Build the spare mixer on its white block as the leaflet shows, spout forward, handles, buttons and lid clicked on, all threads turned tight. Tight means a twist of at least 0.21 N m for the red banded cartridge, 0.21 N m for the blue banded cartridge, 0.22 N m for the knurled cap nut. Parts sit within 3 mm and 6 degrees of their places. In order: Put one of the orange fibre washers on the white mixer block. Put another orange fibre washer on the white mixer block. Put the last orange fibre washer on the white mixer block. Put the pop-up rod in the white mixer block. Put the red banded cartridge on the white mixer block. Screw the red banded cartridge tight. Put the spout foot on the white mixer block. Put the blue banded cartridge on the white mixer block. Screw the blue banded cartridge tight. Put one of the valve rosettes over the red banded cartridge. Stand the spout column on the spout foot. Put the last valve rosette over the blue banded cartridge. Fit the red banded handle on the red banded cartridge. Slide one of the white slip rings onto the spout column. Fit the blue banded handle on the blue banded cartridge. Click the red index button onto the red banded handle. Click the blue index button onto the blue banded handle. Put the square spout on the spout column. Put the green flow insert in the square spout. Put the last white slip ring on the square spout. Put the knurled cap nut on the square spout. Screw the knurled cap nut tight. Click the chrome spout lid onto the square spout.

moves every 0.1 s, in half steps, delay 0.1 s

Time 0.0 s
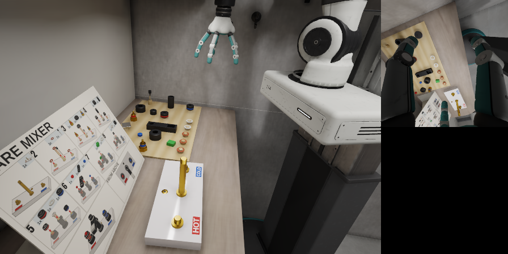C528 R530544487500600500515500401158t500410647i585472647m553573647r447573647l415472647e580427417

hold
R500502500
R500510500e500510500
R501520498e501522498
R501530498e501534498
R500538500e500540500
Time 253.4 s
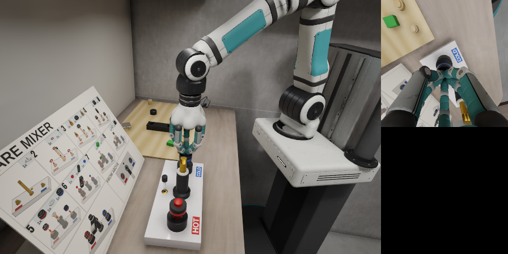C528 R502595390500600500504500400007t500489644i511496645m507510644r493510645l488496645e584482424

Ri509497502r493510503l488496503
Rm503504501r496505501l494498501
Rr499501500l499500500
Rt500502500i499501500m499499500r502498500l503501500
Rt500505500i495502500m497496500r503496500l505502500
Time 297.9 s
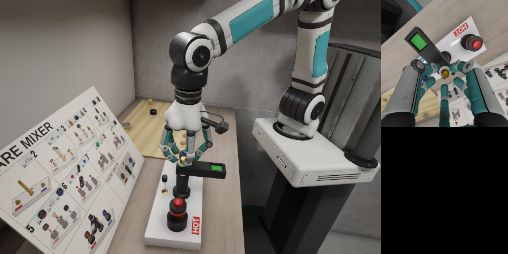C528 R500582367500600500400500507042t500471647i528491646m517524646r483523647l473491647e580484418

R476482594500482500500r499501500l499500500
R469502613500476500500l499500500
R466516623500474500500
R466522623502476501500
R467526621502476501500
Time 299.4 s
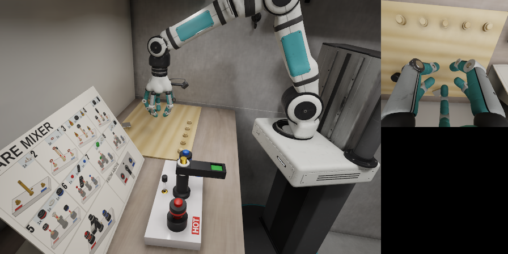C528 R473597459500600499416500445045t500469647i529491647m518525646r482525647l471490647e564489438

R466528620502476501500
R466528620502476501500
R467528619502476501500
R470528604502478501500
R476526585502482501500
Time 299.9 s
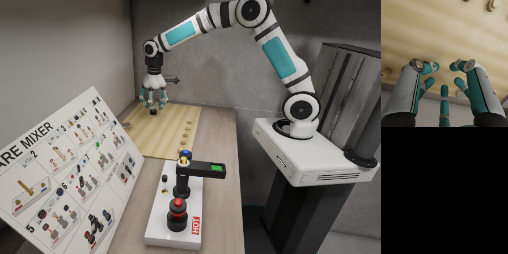C528 R463604491501600499431500428045t500469647i529491647m518525646r482525647l471490647e550500453

R484524558504488502500
R491522534502492501500
R497514514
R500508504
hold
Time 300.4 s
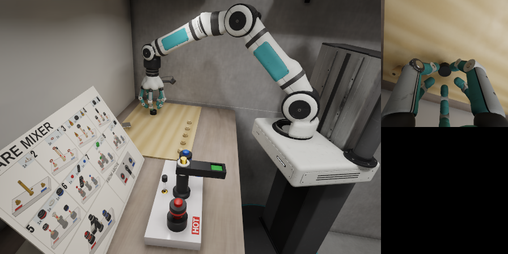C528 R460610503501600499437500422045t500469647i529491647m518525646r482525647l471490647e544508460

R501500498
hold
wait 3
R502498496
hold
hold
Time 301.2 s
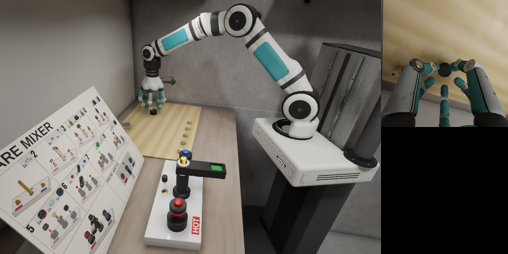C528 R460611502500600500437500422045t500469647i529491647m518525646r482525647l471490647e543508460

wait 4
R505504498
R507512499t500502500i498500500m499499500r501499500l502501500
R504520500t500503499i497501499m498497499r502497499l504501499
R503524499t500506498i492503497m496493497r505493497l508503497
R503524499t500503500i498501500m499498500r501498500l502501500
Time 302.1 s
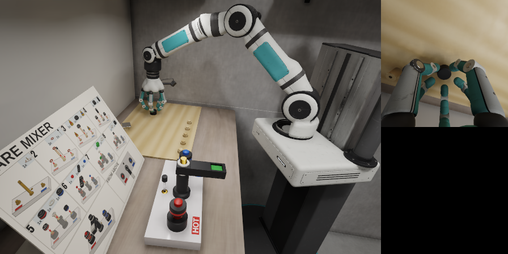C528 R460613502500600500437500422042t500471647i528491646m517524646r483524646l472491647e543509460

R503518499t500503501i498501501m499498501r502498501l503501501
R503510499t500503501i499500502m499499502r501499502
Rt500504501i497501501m498498501r502497501l504501501
Rt500505500i495501500m497496500r503496500l505501500
Rt500500499i495502500m497496500r500499500l501500500
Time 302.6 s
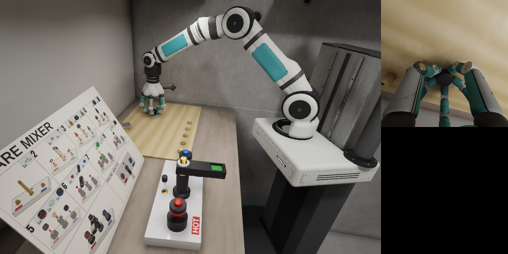C528 R460618502500600500437500422033t500476647i524492647m514520647r485520647l477493647e542510461

Ri494502500m500499500
Rt500505498i496501498m497496498r504495497l506502497
R501496498t500509497i493502495m495493495r507491495l511504495
R501484498t500509497i492503495m494492495r507491495l512504495
R504468493502496501500l511503495
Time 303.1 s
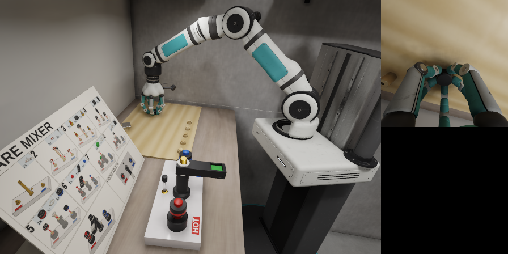C528 R460618502500600500437500422030t500478647i521493647m513518647r486519647l478493647e542510461

R512454466502482501500r506491495
R521446434500466500500
R529450406500450500500
R534460389500440500500
R536466381500436500500t500508497i490503495m492491495r507489495l512503495
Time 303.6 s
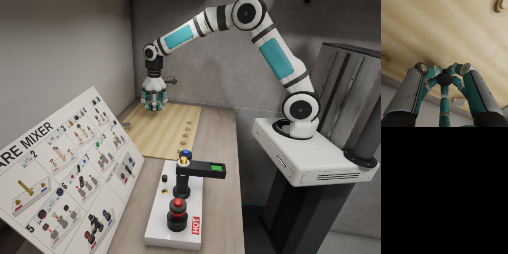C528 R464607490500600500457500410029t500478647i521493647m514518647r486519647l478494647e549501453

R534466380498436499500t500509496i489503494m491490494r508488494l514503494
R536466381498436499500t500510496i488504494l514503493
R535464382498436499500r508488493
R535464382498436499500
R535464382498436499500
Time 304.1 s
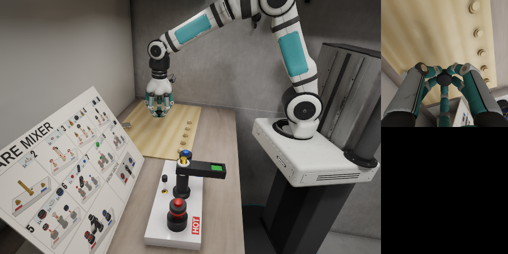C528 R473598457499600501516501401029t500478647i520494646m513518647r486519647l479493647e563489439

R535466382498436499500
R535466382500436500500
R535466382500436500500
R535466382498436499500
R535466382498436499500
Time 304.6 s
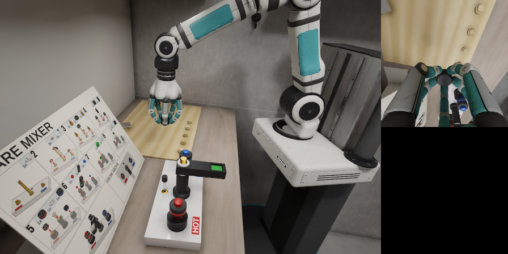C528 R483589425499600501569501428029t500478647i520494646m513518647r486518647l479493647e576484430

R534464384498436499500
R534464384498436499500
R533466381498436499500
R535470382498436499500
R534474384498438499500
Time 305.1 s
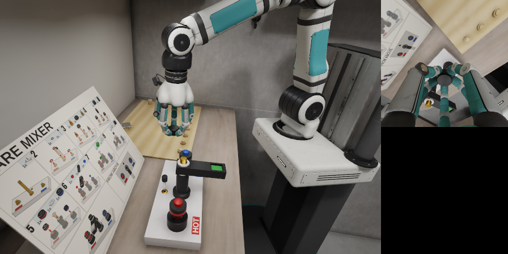C528 R492581393499600501598501480029t500478647i520494646m513518647r486518647l479493647e583482425

R529480397498446499500
R525490413498454499500
R518500439498468499500i488502494m491491494l514504493
R511506463498480499500
R506508485498490499500
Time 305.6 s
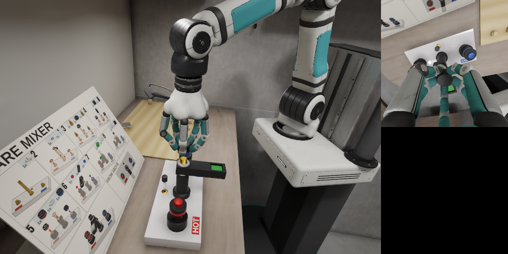C528 R500577367500600501596500527029t500478647i520493646m513518647r486518647l479493647e582483419

R502506496
R502502501
hold
hold
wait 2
R502498505
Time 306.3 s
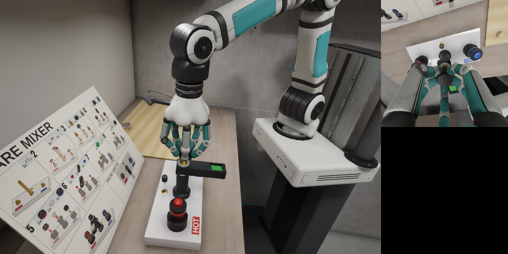C528 R500579365500600500595500531029t500478647i520493646m513518647r486518647l479493647e581484418

hold
hold
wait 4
R498502504
R494508506
R495512504
